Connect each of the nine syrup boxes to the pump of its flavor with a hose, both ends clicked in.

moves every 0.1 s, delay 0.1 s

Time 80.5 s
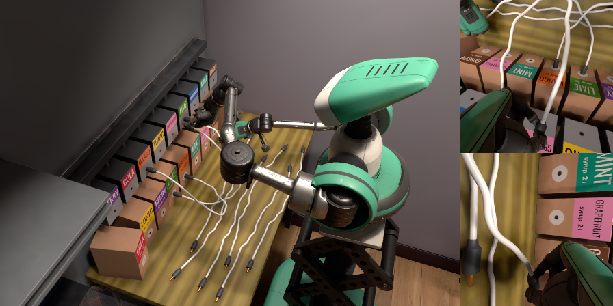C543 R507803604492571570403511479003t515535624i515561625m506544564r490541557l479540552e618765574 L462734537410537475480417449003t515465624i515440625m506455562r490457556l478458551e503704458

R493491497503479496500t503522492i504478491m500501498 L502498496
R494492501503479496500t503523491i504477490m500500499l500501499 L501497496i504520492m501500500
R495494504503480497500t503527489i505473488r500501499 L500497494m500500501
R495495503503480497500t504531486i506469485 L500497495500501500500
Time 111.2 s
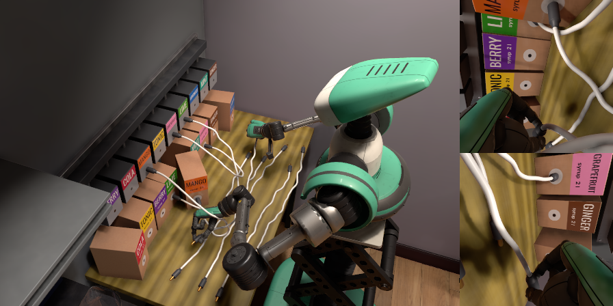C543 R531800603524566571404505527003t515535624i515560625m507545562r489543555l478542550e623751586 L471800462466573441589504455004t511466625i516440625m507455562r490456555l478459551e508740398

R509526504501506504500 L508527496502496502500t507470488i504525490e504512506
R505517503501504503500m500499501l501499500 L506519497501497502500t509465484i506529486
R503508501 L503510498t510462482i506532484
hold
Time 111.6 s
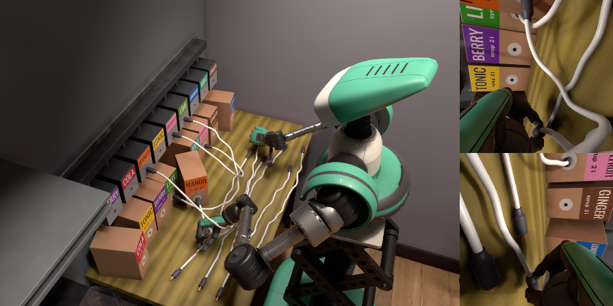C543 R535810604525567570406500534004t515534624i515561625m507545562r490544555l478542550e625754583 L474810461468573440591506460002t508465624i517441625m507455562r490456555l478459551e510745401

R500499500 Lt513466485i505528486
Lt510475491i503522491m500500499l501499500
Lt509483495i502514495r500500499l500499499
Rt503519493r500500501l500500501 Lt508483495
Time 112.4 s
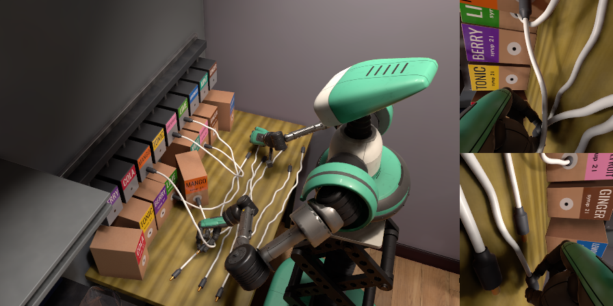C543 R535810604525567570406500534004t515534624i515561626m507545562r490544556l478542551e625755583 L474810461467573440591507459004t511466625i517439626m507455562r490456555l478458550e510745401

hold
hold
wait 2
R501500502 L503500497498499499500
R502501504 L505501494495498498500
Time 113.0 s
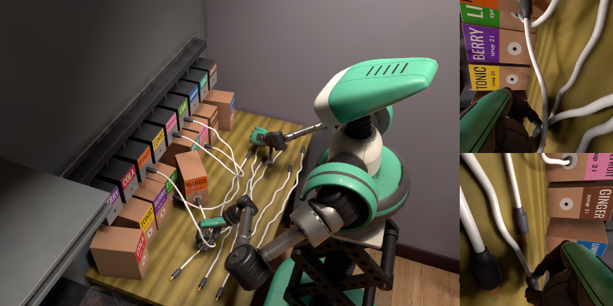C543 R535810604525567570406500534004t515534624i515561626m507545562r490544556l478542551e625755583 L474810461468573440591507460004t511466625i517439626m507455563r490456556l478458551e510745401

R503502505 L506502492493498498500
R504503505 L506502491493498498500
R503506504 L505506493495499498500
R502509503t502514495i502485495 L504509495496499499500
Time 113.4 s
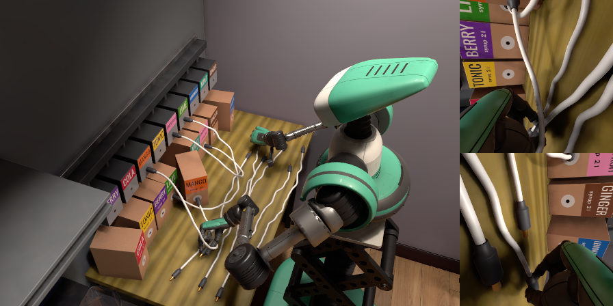C543 R536811606525567570406500534004t515534624i515561626m507545562r490544556l478542551e626754583 L477811458471568433592501462004t512466625i517439626m507455563r490456556l478458551e510746401

R501508501t501505499i501495499 L502508498t503489496i500510496m500500502r500501502l501501502
Rt500499500i500501500 L501503499t502500499i499500499m500501506r500502506
Rt500499500i500501500 Lt502508499i499494499m500503508l501502507
Rt500499500i500502500 Lt501510500i500494500m499501508l500501504
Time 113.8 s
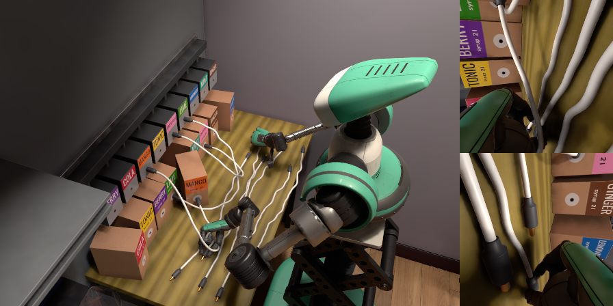C543 R536814607525567570406500534006t515532624i515562626m507545562r490544556l478542551e626754583 L477813457472567431593500462005t514466624i515437626m507456567r490458560l479459553e510747403

Rt501498500i500502500 Lt500510500i499494500r500500502
Rt501495500i500506500m500500502r500499501l500499501 Lt499509500i500498500m500500502r500500502l500500502
Rt501493500i500507500r500500503l500500503 Lm500500502r500500502
Rt500493500i499507500m500500505r500499504l501499504 Lt498505500r500500502
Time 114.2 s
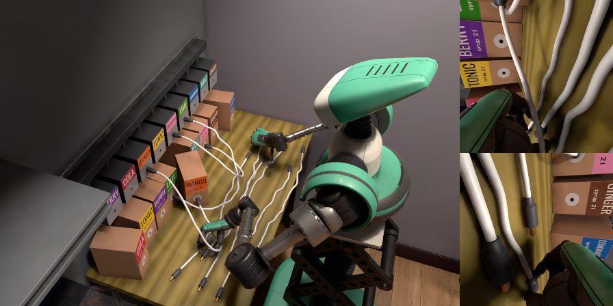C543 R536814607525567570406500534011t515529624i515565625m507545563r490543557l477541552e626754583 L477813457473567431593500463016t516475624i515431625m506457573r490458563l478460558e510747403

Rt500494500i499505500m499500506r500498507l502497504
Ri500503500m499500506l501498504 Lr500501501l500501501
Rt501498500i501499500m500500503r500500502l501499504 Lr500501501
Rt501506499i501494499m500499504r500499502 Lt497502501
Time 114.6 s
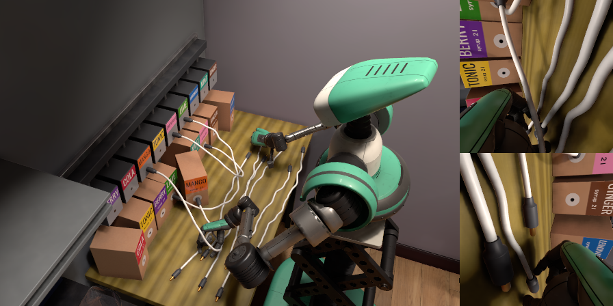C543 R536814607525567570406500534020t514523624i515571625m506544570r490541564l479539557e626754583 L477813457473567431593499463017t516476624i515431625m506457574r490459565l478461559e510747403

Rt502514497i502486497m500499501r500499500l500501499 Lr500501501
R500498500t501518496i502483496m500500497r500500497l501500497 L501499498l501500500
R500490500t501512497i501489497m500500497r500500497l501500497 L501491501
R501479499t500504500i500497500m500500497r500500497l501501498 L502480505t498501500
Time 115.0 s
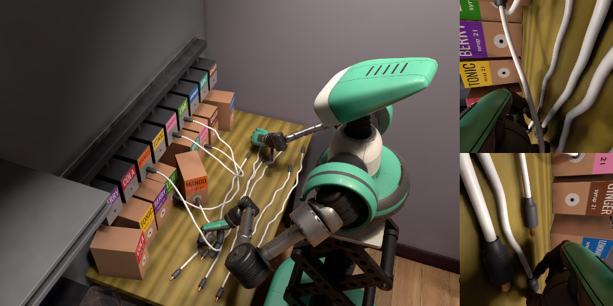C543 R536813607525567570406500534004t516533622i516561624m506544569r490541562l479539556e626754583 L477813457473567431593499463017t515476625i515431625m506457574r490460566l479461559e510747403

R503470498t499495502i499505502m500500497r500500497l500500498 L505470510
R505467498t499494501i499506501r500501498l500501498 L509465515e493491507
R507468498t500498501i500502501m500500501r500501501l500500501 L513465518e492493512
R509473497t500497500i500502500m500500504r500500503l500499503 L515469520t501499499e490491517
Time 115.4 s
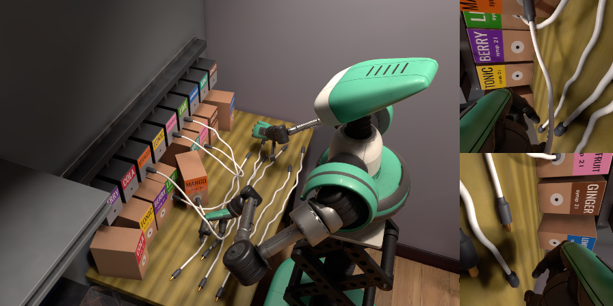C543 R537802606525567570406499534011t515529624i515566625m506544566r490541560l479540554e628749586 L480801462472567431593500462018t513477625i515431625m506457574r490460566l479461559e509745404

R509481496t500497500i500502500l500499502 L514476518e479472525
R507484497r500500502l500500502 L510480514500500500500t502498500e474455529
R507487498m500500502r500500502l500500502 L508483510e477453528
R506486498m500500502r500500502 L509483510e485461527
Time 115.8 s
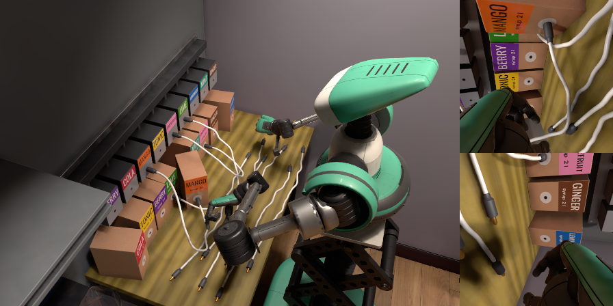C543 R541794605525567570406499534015t515526624i515568625m506544570r490541563l478539557e631743589 L485792468472567431592500462016t515475624i515431625m506457574r490460566l479461559e501735413

R507485497m500500502r500500502l500500502 L510482511e489465526
R506487498m500500502r500500502 L508485509e493472519
Rm500500502 L505492505
hold
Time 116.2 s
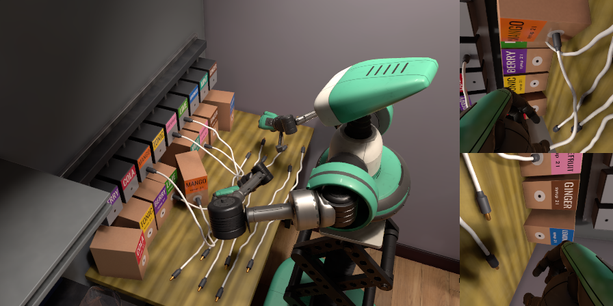C543 R543789604525567570406499534015t515526624i515569625m507543573r490541566l478539559e632738591 L489785472472567431592500462015t515474625i515431625m506457574r490460566l479461559e496721423

Rl501500500
hold
hold
hold
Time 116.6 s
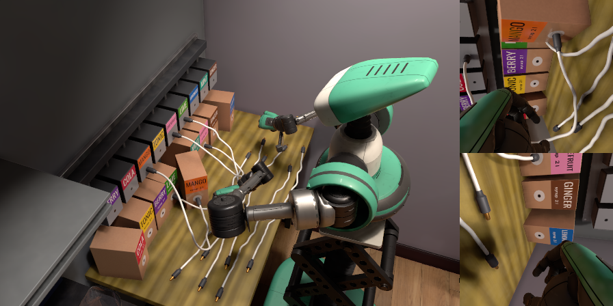C543 R543789604525567570406500534015t515526624i515569625m507543574r490541566l479539560e632737591 L489785472472567431593500462015t515474625i515431625m506457574r490460566l479461559e496720423

hold
hold
hold
hold
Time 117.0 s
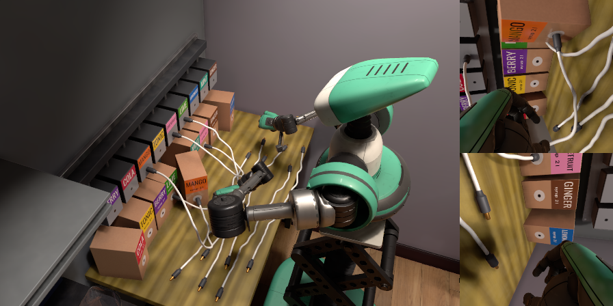C543 R543789604525567570406500534015t515526624i515569625m507543574r490541566l479539559e632737591 L489785472472567431593500462015t515474625i515431625m506457574r490460566l479461559e496720423

hold
hold
L490494505499504499500
L480487512499509498500
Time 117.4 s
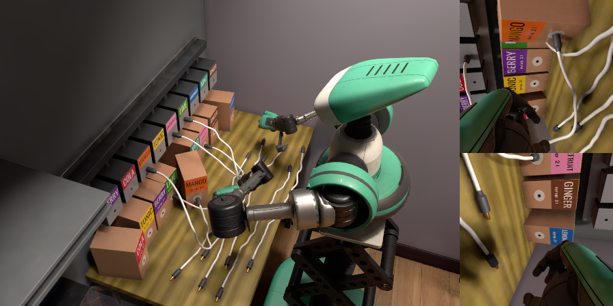C543 R543789604525567570406500534015t515526624i515569625m507543574r490541566l479539559e632737591 L489785473472567431592499462015t515474625i515431625m506457574r490460566l479461559e496720423

L474477520498514497500
L476470525497518495500
L482463528497520495500e499471497
L489459529497520495500e500470498
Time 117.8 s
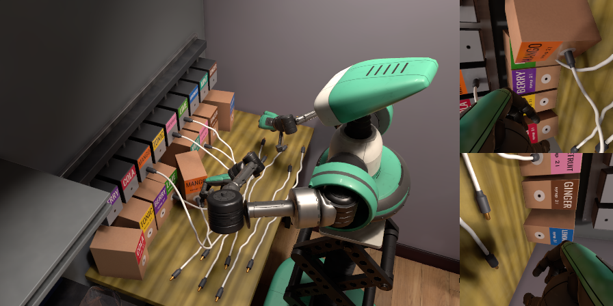C543 R543789604525567570406500534015t515526624i515569625m507543574r490541566l479539559e632737591 L478775481462567436582493444015t515474625i515431625m506457574r490460566l479461559e496713422

L497455528496519496500e501472501
L502454527495519496500e501474499
L506454524495520496500e502476497
L507454522495520496500e503477495
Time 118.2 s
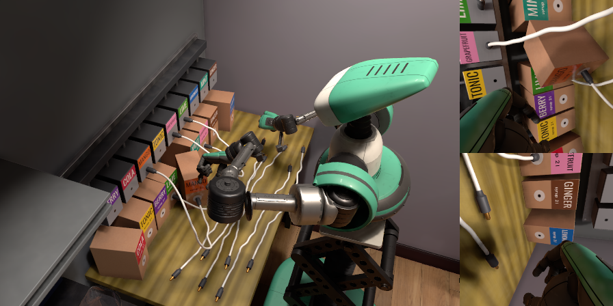C543 R543789604525567570406500534015t515526624i515569625m507543574r490541566l479539559e632737591 L477758493450566444564484424015t515474625i515431625m506457574r490460566l479461559e496701422

L507456518495520496500e504478493
R500499499 L506459514495519497500e504480493
L505464510495519497500e504485487
L503467507495520498500e505486486
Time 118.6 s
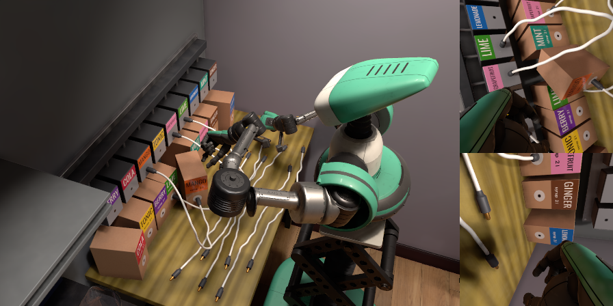C543 R543789604525567570406500534015t515526624i515569625m507543574r490541566l479539559e632737591 L479740500439565455540476411015t515474625i515431625m506457574r490460566l479461559e497693420

L501473504495520498500
L500478502495520499500
L499482500496520499500
L498487498496520500500
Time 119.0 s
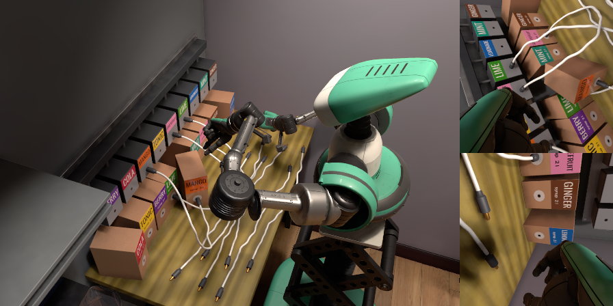C543 R543789604525567570406500534015t515526624i515569625m507543574r490541566l479539559e632737591 L480730502429564469513469406015t515474625i515431625m506457574r490460566l479461559e499688414

L497492496495520500500
L495496494495520500500
L494500494496520500500
L494504493496520501500
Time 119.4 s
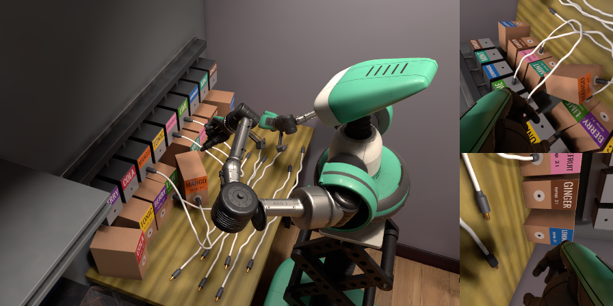C543 R543789604525567570406500534015t515526624i515569625m507543574r490541566l479539559e632737591 L478727501423562486486463408015t515474625i515431625m506457574r490460566l479461559e501690406

L494509493496520501500
L493513492496520501500
L493518492496521502500e507509480
L493522492496521502500e506512483
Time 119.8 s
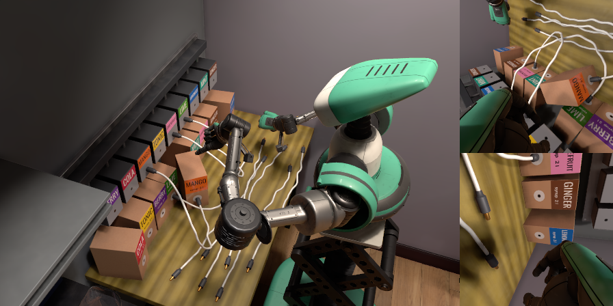C543 R543789604525567570406500534015t515526624i515569625m507543574r490541566l479539559e632737591 L475731499421561505462458418015t515474625i515431625m506457574r490460566l479461559e502694397

L494527493496520503500e505515484
L494534493496520503500e504518487
L495541493496520503500e504517489
L495548494495520503500e502518493
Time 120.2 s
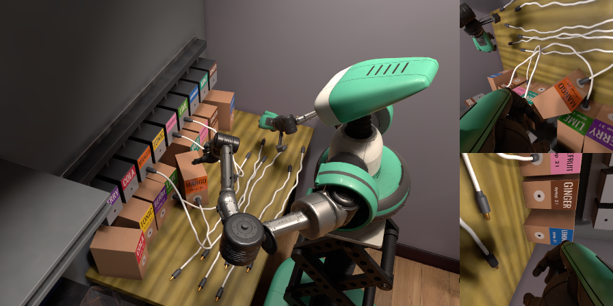C543 R543789604525567570406500534015t515526624i515569625m507543574r490541566l479539559e632737591 L473742497423559525443452434015t515474625i515431625m506457574r490460566l479461559e505700390

L497554497496520504500e501519496
Re498497501 L498558500497519505500e499520501
L500559503497518505500e497521505
L502560506497517504500e494520511
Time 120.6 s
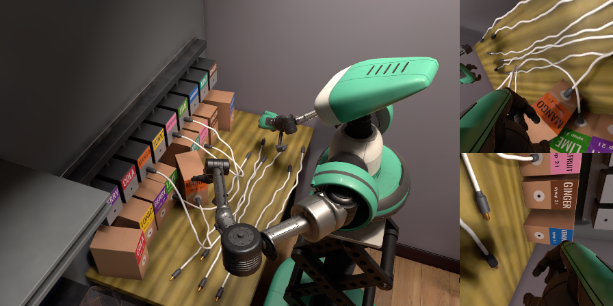C543 R543788604525567570406500534015t515526624i515569625m507543574r490541566l479539559e632737591 L472764497428556541430445454015t515474625i515431625m506457574r490460566l479461559e505707388

L502557509498515504500
L503554511499514504500
L503545511499511503500
L503533510499509502500
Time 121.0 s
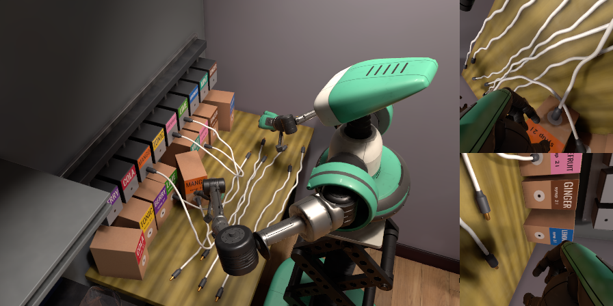C543 R543789604525567570406500534015t515526624i515569625m507543574r490541566l479539559e632737592 L472787502435553554426440470015t515474625i515431625m506457574r490460566l479461559e503716394

L502518506
hold
hold
hold
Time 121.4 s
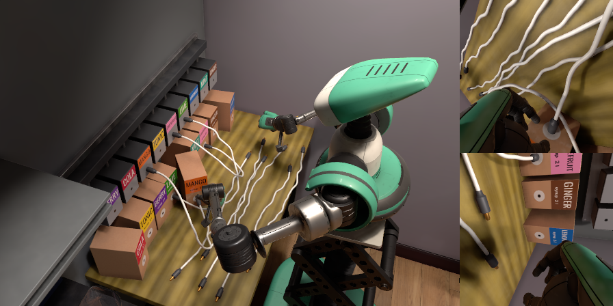C543 R543789604525567570406500534015t515526624i515569625m507543574r490541566l479539559e632737592 L473794504438553557425439475015t515474625i515431625m506457574r490460566l479461559e501720398

hold
L495508506500500499500
L491516511501499497500
L490521509
L492519504
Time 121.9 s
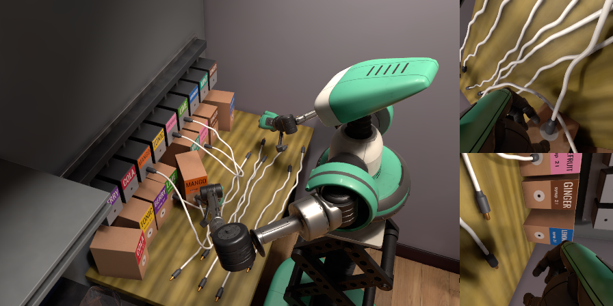C543 R543789604525567570406499534015t515526624i515569625m507543574r490541566l479539559e632737592 L471797506438554557424440474015t515474625i515431625m506457574r490460566l479461559e501722401

L496512500
hold
L500500500
Lt500497500i500502500
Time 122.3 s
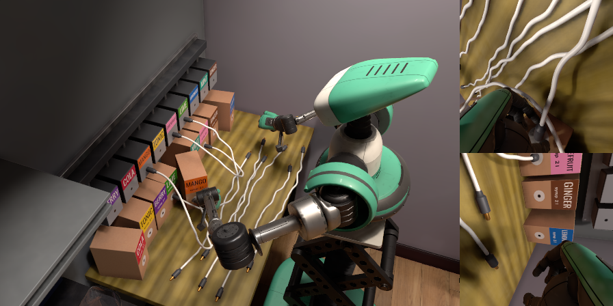C543 R543789604525567570406500534015t515526624i515569625m507543574r490541566l479539559e632737592 L469802507439554557424441474015t515474625i515431625m506457574r490460566l479461559e500725403

Lt500495500i500504500
Lt500495500
Lt500495500i500504500
Lt500495500i500504500
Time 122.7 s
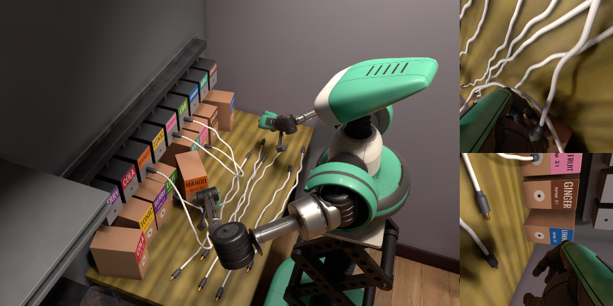C543 R543789604525567570406500534015t515526624i515569625m507543574r490541566l479539559e632737592 L469802507438554557424441474010t515470625i516434625m506457574r490460566l479461559e500725404

Lt500498500i500504500
Lt500501500i500505500
Li500503500
Lt501482494i502514495m500500499r500499499l500500499
Lt503468487i505527487m500500497r500500497l500500497
Lt503468486i505528486
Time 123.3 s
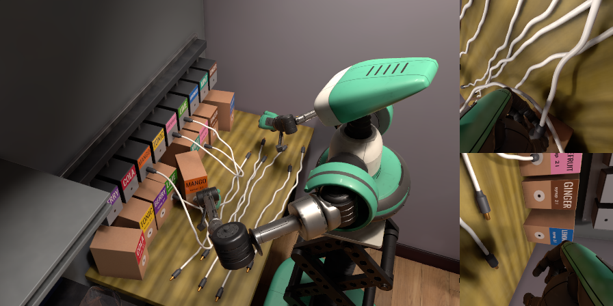C543 R543789604525567570406500534015t515526624i515569625m507543574r490541566l479539560e632737592 L469802507439554557424441474005t515468625i516440625m506457574r490460566l479461559e500725403

Lt503468486i505529486m500500497r500500497l501500497
Li505529485m500500497r500500497
Lt504465483i506533482m500500497r500500497l501499498
Lt505461480i507536479m500500497r500500497l500500498
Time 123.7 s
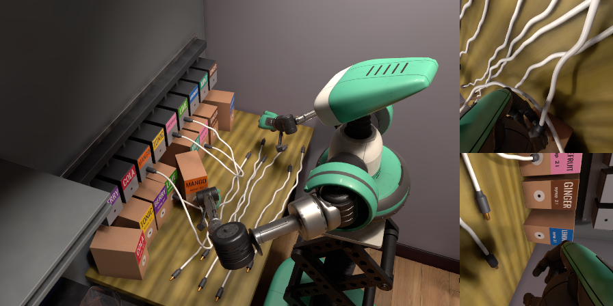C543 R543789604525567570406500534015t515526624i515569625m507543574r490541566l479539559e632737592 L469802507438554557424441473003t516466624i517440625m506456570r490460562l479461556e500725404

Lt505461479i507536478m500500497r500500497l500500498
Lt506460478i508537478m500500497l500500498
Lm500500497r500499498l500499498
L501499500500500499500i508537477m500500497
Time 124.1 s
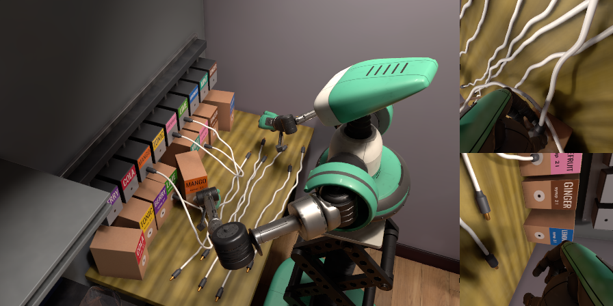C543 R543789604525567570406500534015t515526624i515569625m507543574r490541566l479539559e632737592 L469802507438554557424441474002t515466624i516440625m506456566r491460559l479460553e500725404

L504499501501498498500m500499498l500499499e499496501
L507499502501495498500m500499498r499499499l500499499
L512499504502491497500
L515498506502489495500
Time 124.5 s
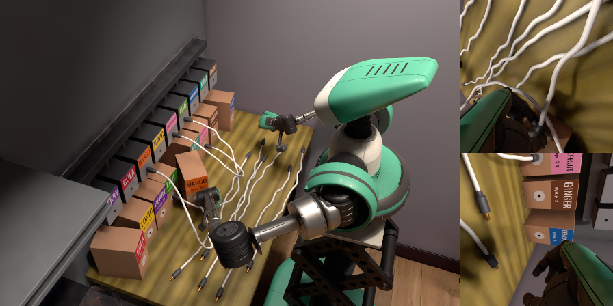C543 R543789604525567570406500534015t515526624i515569625m507543574r490541566l479539559e632737592 L470802507438555556423443471003t515466624i516440625m506455563r490459557l478459551e500724404

L518498508503487494500r500498499
L519498511503485493500
L520498513505483493500
L519498514505482493500
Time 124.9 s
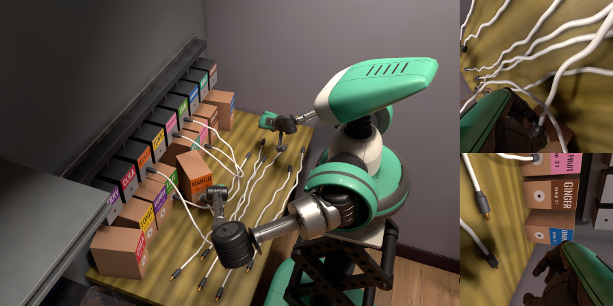C543 R543789604525567570406500534015t515526624i515569625m507543574r490541566l479539559e632737592 L475802510433558546426450456003t515466624i516440625m506455563r490457556l478459551e500726405

L519498516506483493500
L517498517506483494500
L516497518507483494500
L515497518507482495500
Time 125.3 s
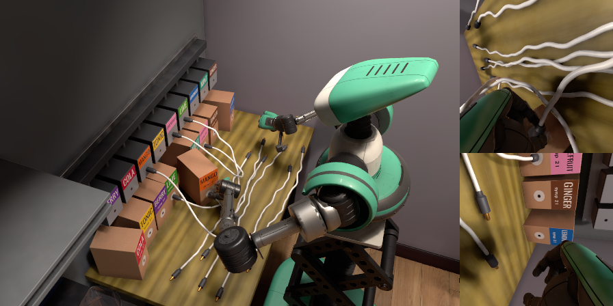C543 R543789604525567570406500534015t515526624i515569625m507543574r490541566l479539559e632737592 L482803515429562533435460436003t515466624i516441625m506455563r490457556l478459551e503734407

L514497519508483495500
L512497519508483496500
L509497518507484497500
L508497517506486497500e508518515
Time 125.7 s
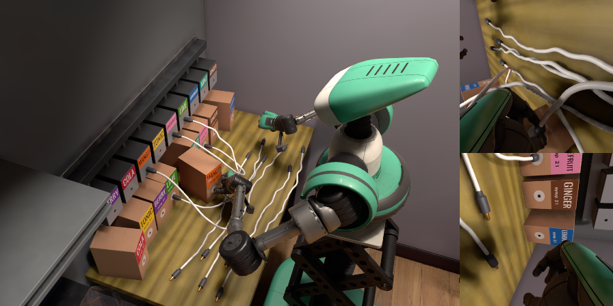C543 R543789604525567570406500534015t515526624i515569625m507543574r490541566l479539559e632737592 L488803521427565522450471419003t514466624i516441625m506455563r490457556l478459551e506745411

L507497514506489498500t509459478i507536479e506513513
L505496512505492499500t507458477i507537478
L502497508503495500500
L499497505
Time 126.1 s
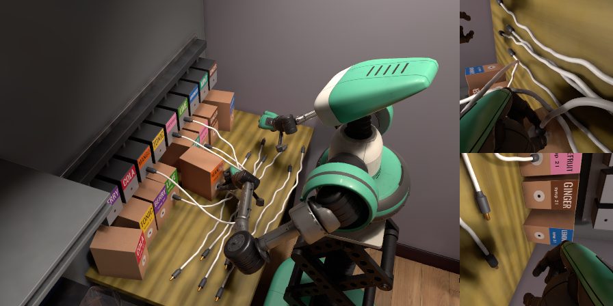C543 R543788604525567570406499534015t515526624i515569625m507543574r490541566l479539559e632737592 L491803526427566514463479410003t514466624i517441625m506455563r490457556l478459551e509751416

hold
hold
L494497493500509501500
L491498485500517501500
